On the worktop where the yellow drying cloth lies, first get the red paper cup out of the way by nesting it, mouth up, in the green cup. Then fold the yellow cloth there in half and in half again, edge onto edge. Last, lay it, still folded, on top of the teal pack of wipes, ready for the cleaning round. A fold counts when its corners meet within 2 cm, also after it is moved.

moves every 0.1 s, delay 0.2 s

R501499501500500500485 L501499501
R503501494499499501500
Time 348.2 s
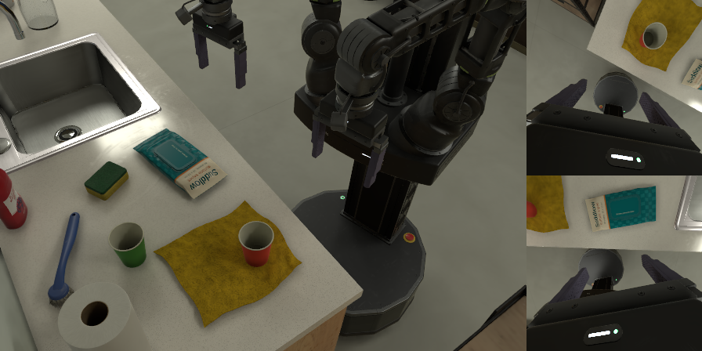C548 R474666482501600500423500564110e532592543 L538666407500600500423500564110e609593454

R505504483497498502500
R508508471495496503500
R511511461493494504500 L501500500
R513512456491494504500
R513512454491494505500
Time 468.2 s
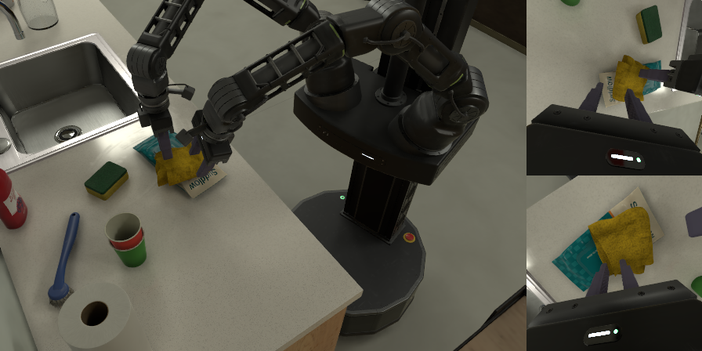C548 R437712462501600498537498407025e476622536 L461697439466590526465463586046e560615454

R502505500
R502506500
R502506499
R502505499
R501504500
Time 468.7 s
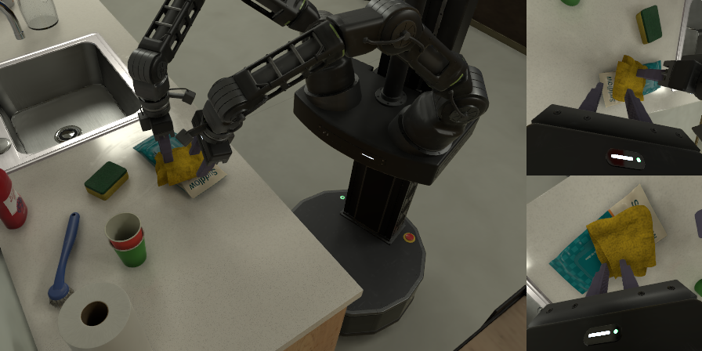C548 R437715462501600498537498407025e475623535 L461697439466590526465463586046e560615454

hold
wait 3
R502500500500500500493
hold
hold
R501500500500500500504
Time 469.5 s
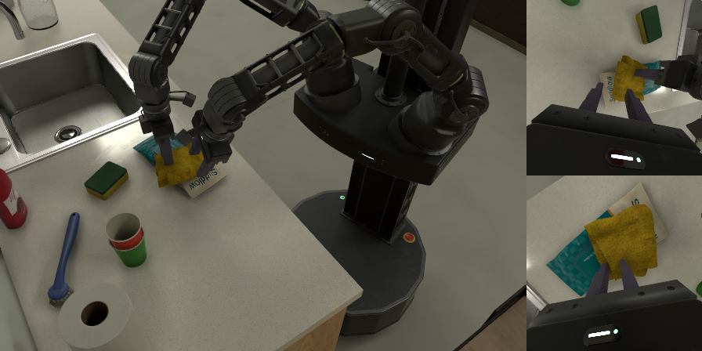C548 R437716462501600498537498407025e475624535 L461697439466590526465463586046e560615454

hold
hold
R502499500500500501494
R502499498
R502500497500500500491
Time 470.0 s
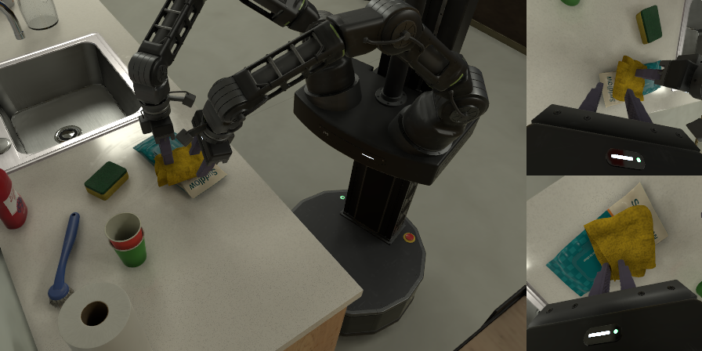C548 R437717462501600498537498407019e475624535 L461697439466590526465463586046e560615454

R502500497
R503500497
R503500497500500500494
R503500497500500500495
R502499497
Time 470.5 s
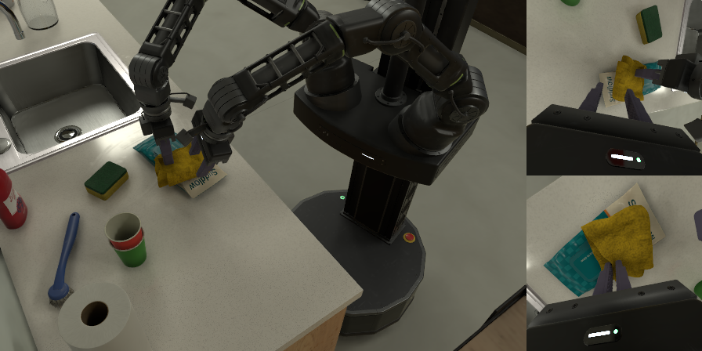C548 R438717460501600498537498407006e475624534 L461697439466590526465463586046e560615454

R502499498
hold
hold
R502496500
R501492501
R501488502
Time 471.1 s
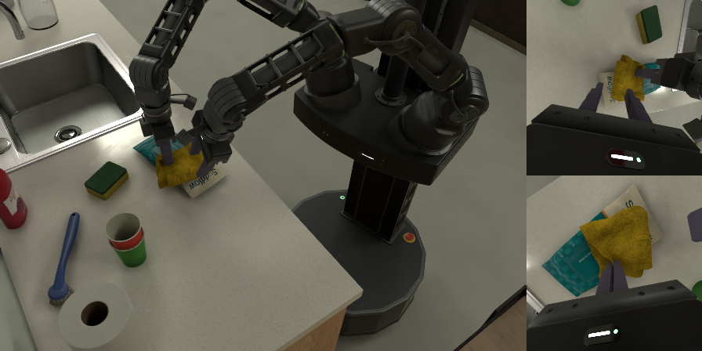C548 R438716459501600498537498407003e474625534 L461697439466590526465463586046e560615454

R501486503499501500500
R500489504497501499500
R499493505495501498500
R498495507494502497500
R498497508493503497500
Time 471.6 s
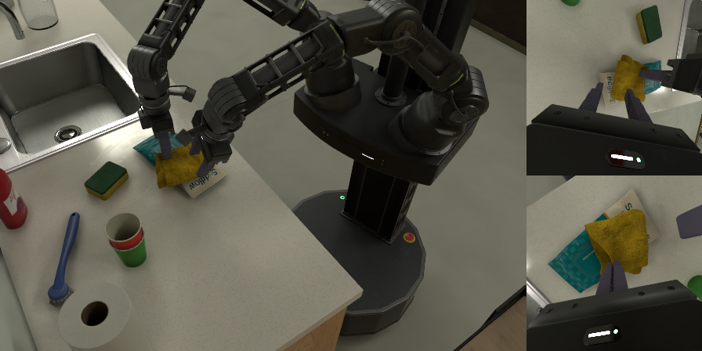C548 R438712460501600497537497407003e476622536 L461697439466590526465462586046e560615454

R499498507493503498500
R500498505495502498500
R501498503497501499500
hold
hold
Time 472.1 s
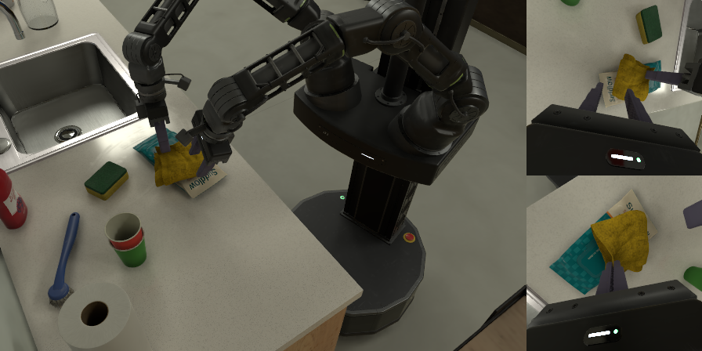C548 R437710464506599485532483407003e478621543 L461697440466590526465463586046e560615454

hold
R499501501
R498502502
R497503502501500500500
R497504503502500501500
R498506502504500502500
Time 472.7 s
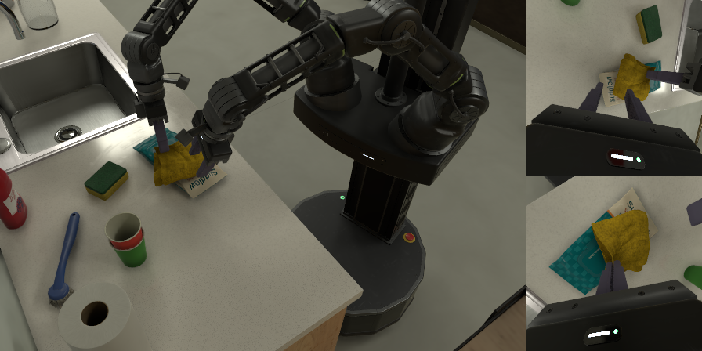C548 R436711464506598484532482407003e478621543 L461697439466590526465463586046e560615454

R499506501506500503500
R500506500506500502500
R501504500504500502500
R501502500
hold
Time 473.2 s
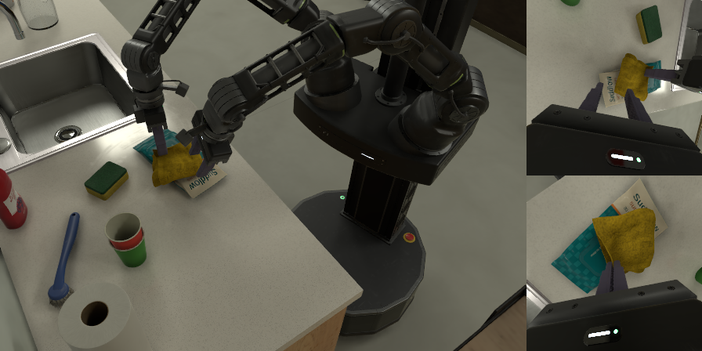C548 R434714465504599491532490406003e476623540 L461697439466590526465463586046e560615454

hold
R501501500501500500511
R501503501501500500519
R501502502500500500500
R501500504
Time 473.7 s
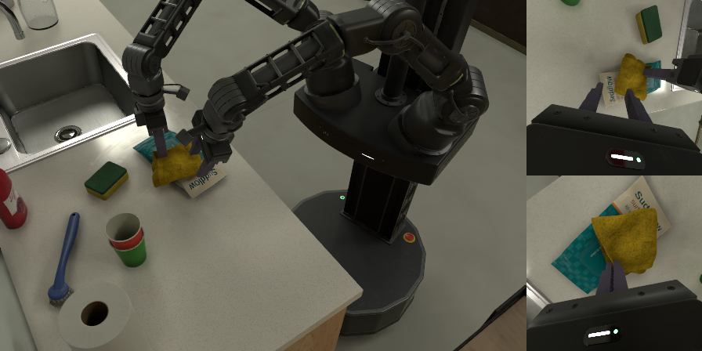C548 R434716465503600494532493406003e476623539 L461697439466590526465463586046e560615454

R500499505
R500498505
R499497506
R499496507
R499496509
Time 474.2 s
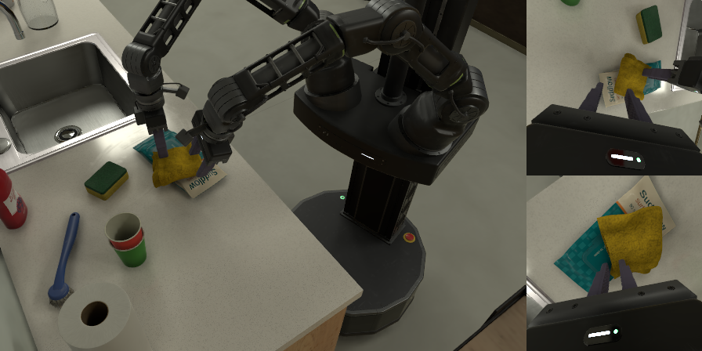C548 R433716467503600494532493406022e476623540 L461697439466590526465463586046e560615454

R499496510499500500500
R498494510496500499500
R498491509494500498500
R498486511492501498500
R497482513491502498500
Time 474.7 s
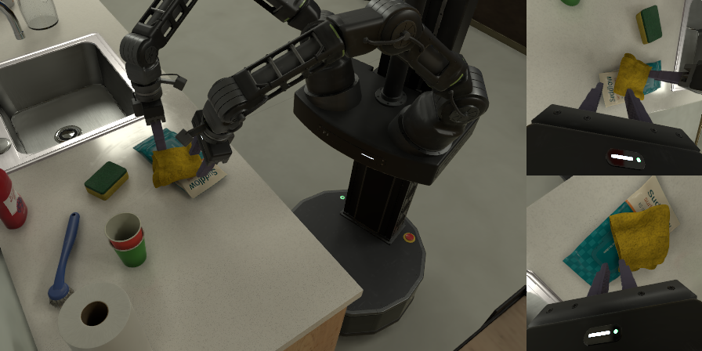C548 R432714472504599490532489406022e478621544 L461697439466590526465462586046e560615454

R497483514492502498500 L502499500
R497485512495502499500
R499491507498501500500
hold
hold
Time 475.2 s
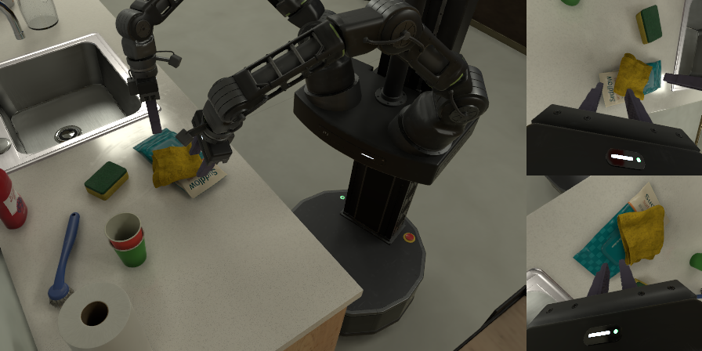C548 R429706479506597477528476407022e483617552 L461697439466590526465463586046e560615454

hold
R503500497501496501522
R504500492503492502500
R506501488504488503500
R507502486505486503500
R507502486506484503500
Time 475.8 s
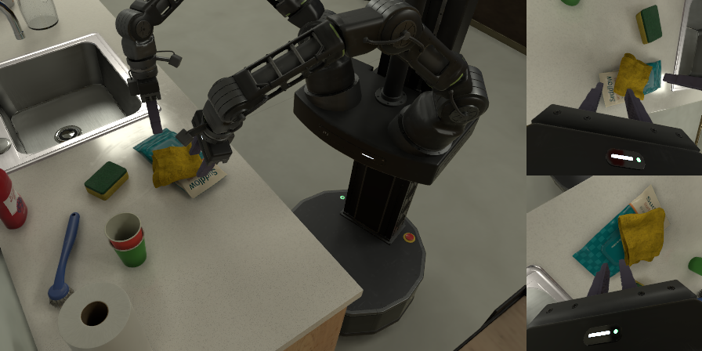C548 R430706478506597478533477408022e483617551 L461697439466590526465463586046e560615454

R506501486506484504500e489510487
R506501485505484504500
R507501485505484504500
R507502485506484504500
R506503486505485503500
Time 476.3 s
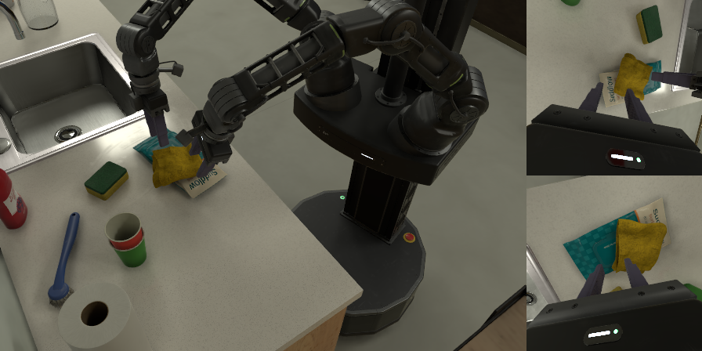C548 R433707469504599491561490421044e478622544 L461697439466590526465463586046e560615454

R504504490504489502500
R503506494503493502500
R502508497
R502509500
R501510501
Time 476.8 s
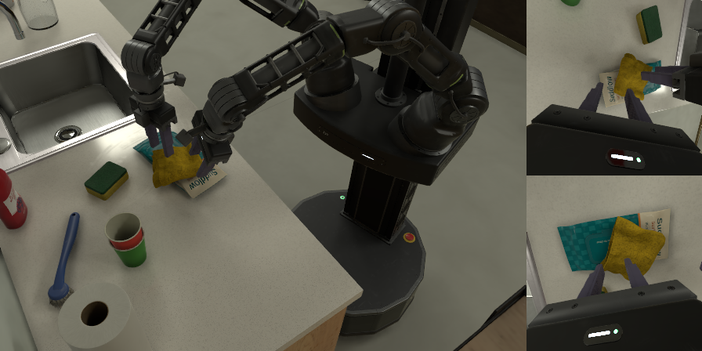C548 R435710463500600500578500438044e474625536 L461697439466590526465463586046e560615454

R501510501
R502508501
R502506501500499500500
R502503502500498500500
R503500503500498500500
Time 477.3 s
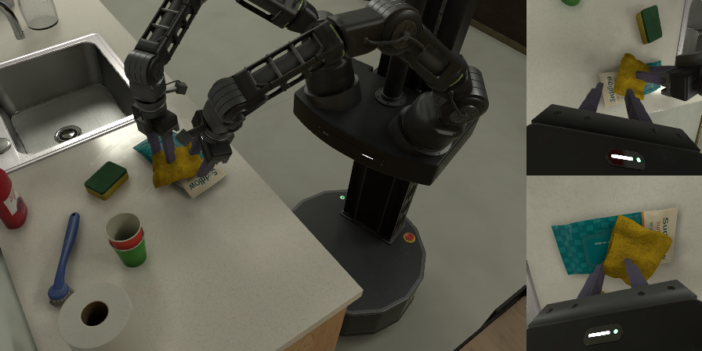C548 R435715463500600500578500438044e473626536 L461697439466590526465463586046e560615454

R505500504500497500500
R506500505500496501500
R506500506500496501500
R506500506500496500500
R505500505500496500500
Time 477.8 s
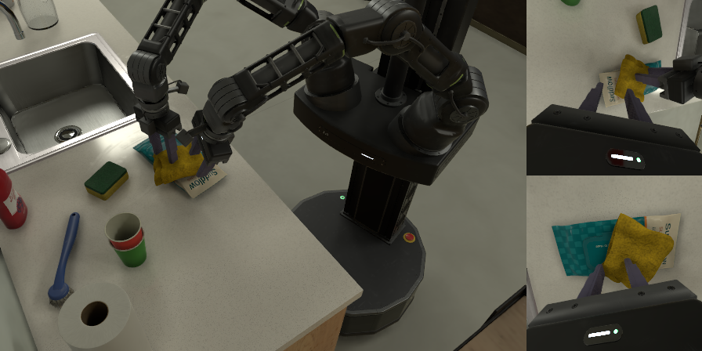C548 R436716464500600500581500442044e474626538 L461697439466590526465463586046e560615454

R504500504501497500500
R504500503
hold
hold
hold
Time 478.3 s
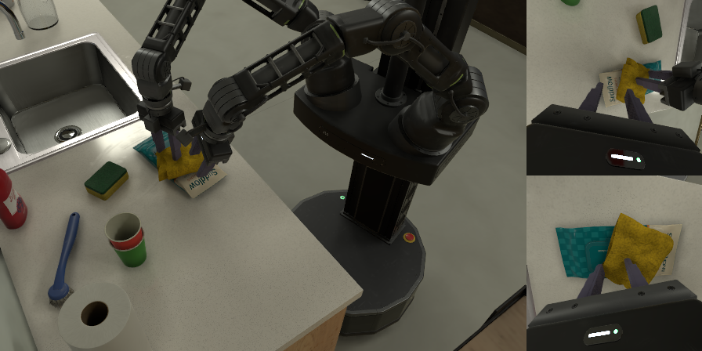C548 R438716466500600500585500447043e475624539 L461697439466590526465463586046e560615454

R502497501
R502493501500501500500
R501488501500502500500
R501485501500503499500
R499485504499505498500
R497487509498508497500
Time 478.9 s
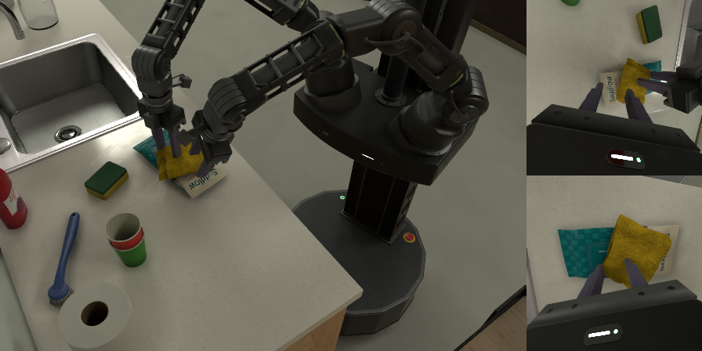C548 R438714467500600500584500445044e476623540 L461697439466590526465463586046e560615454

R496489514497512495500
R494489517496514493500
R493489518495515493500
R493490517495515493500
R495491514496512494500e498505511
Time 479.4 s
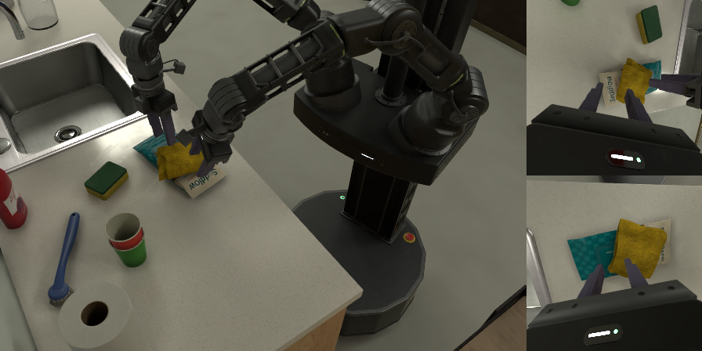C548 R435707472508600495572491432044e478621544 L461697439466590526465462586046e560615454

R496493511498509495500e498505509
R498497507499505497500
hold
R502499500
hold
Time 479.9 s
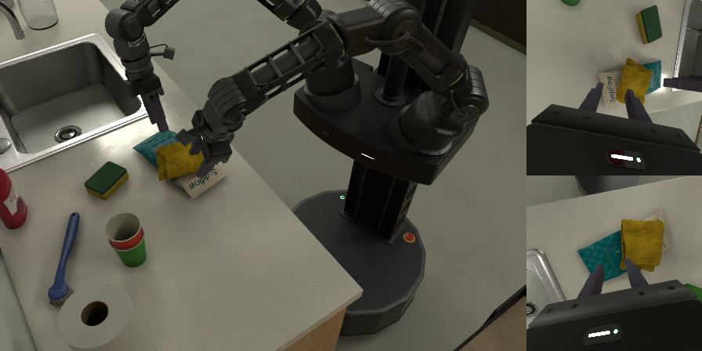C548 R432704479516598487556480419044e478622549 L461697439466590526465463586046e560615454

hold
hold
R498499507498504500526
R495498514496509499500
R492498520494513499500
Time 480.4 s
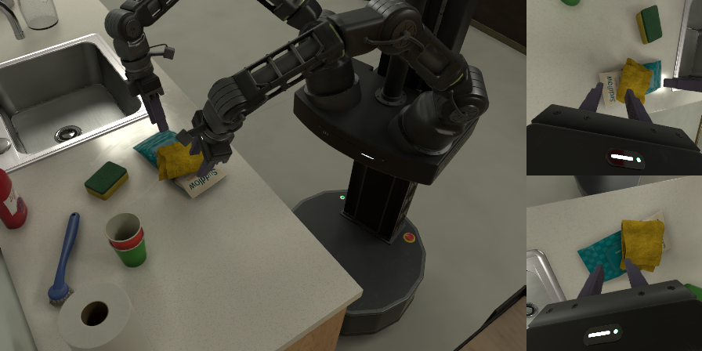C548 R432704479516598486555479419044e478622549 L461697439466590526465463586046e560615454

R489498524493516499500
R488498526493517499500
R489497525493516499500
R491497521494513499500
R493498516495510499500
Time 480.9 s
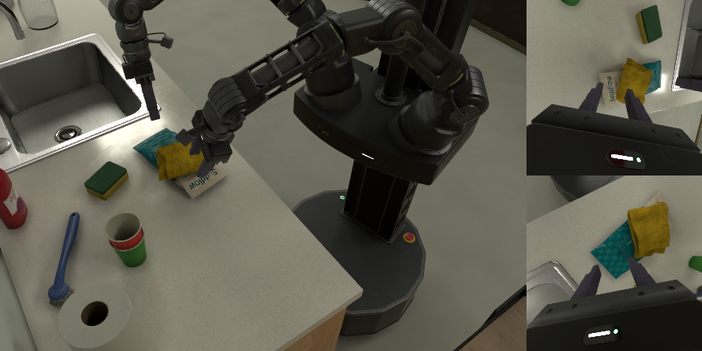C548 R425703491512595471531468410063e484619558 L461697439466590526465463586046e560615454

R497499508497506499500
R500499503
hold
hold
R501499500500500500520 L509496498500500500540
L517493495500500500540
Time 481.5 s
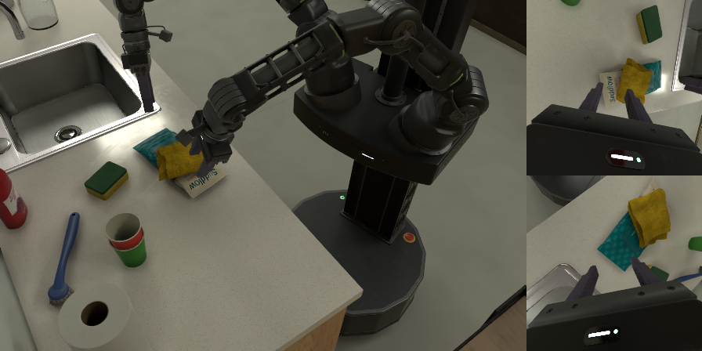C548 R422703497510593464518462409070e488618562 L461697439466590526465463586046e560615454

L524491492500500500540
L529489491500500500540
L531488490500500500538
L530489490e521485500
L526491492
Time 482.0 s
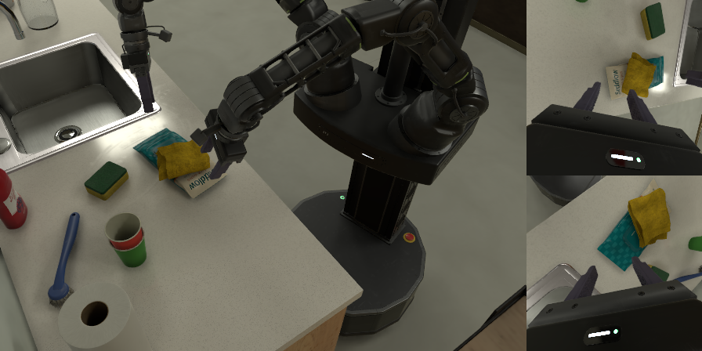C548 R422703497510593464518462409077e487618562 L470693436465590526465462586061e568608453

L520493495
L511496497
hold
hold
hold
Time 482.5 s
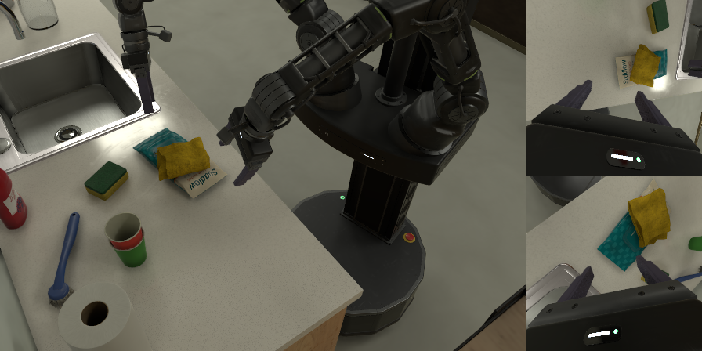C548 R422703497510593464518462409090e487618562 L481689433465590526465462586090e577602453

hold
R502498500
hold
hold
hold
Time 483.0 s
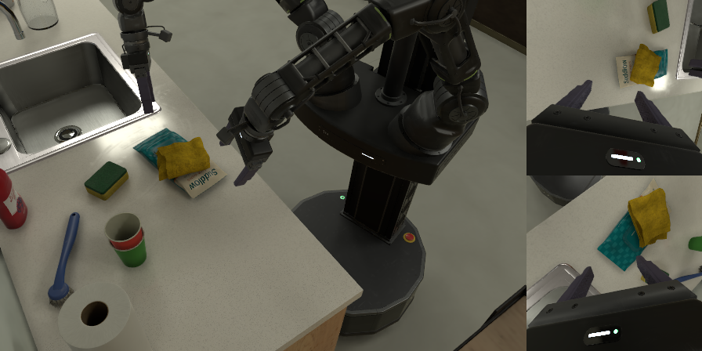C548 R422703497510593464518462409090e487618562 L481689433466590526465462586090e577603453

L502499500
hold
hold
hold
hold
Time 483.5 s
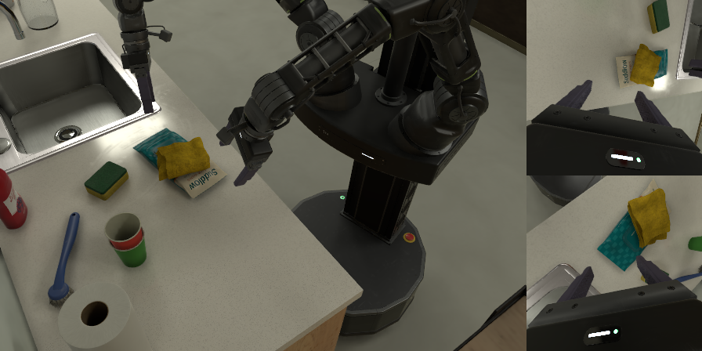C548 R422703497510593464518462409090e487618562 L481689433466590526465463586090e577603453

done
